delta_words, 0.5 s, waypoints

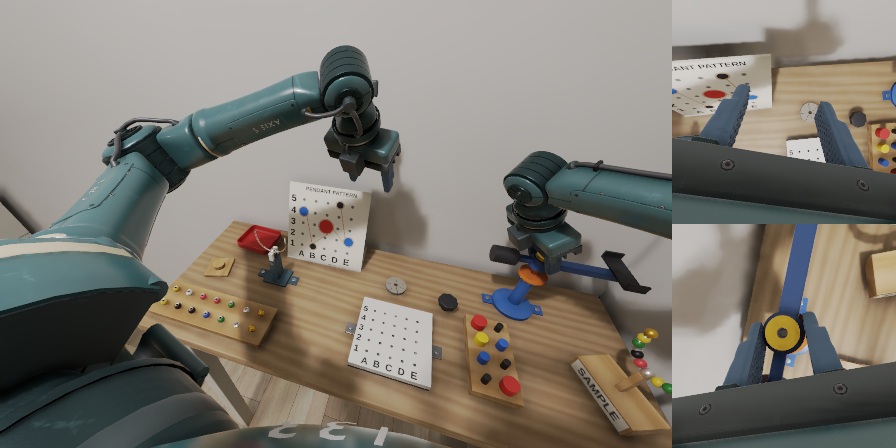R 392 364 344, 52 86 6, 11 0 -99, 35. L 66 250 443, 26 87 42, 84 1 -54, 62. Base. Head 33 39. Camera 513, 0 63 78, 100 0 0

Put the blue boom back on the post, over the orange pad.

R down 11 close 10 L right 0 B500500500 E499500
